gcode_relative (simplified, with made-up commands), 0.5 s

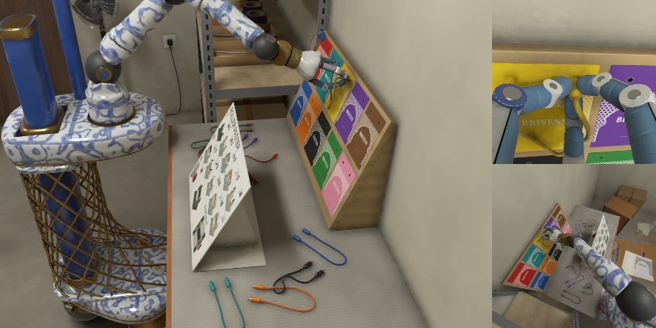R 777 -194 332, 91 -11 -39, -27 -89 -36, 6, tips 0 -10 145, 10 5 146, -10 6 146. Base. Camera 328 -1496 963, 10 81 -57, 99 -12 -1

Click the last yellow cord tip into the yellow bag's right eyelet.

G91 G1 X5.6 Y-0.4 Z-1.7 A0.0 B0.0 C0.0 S0.0
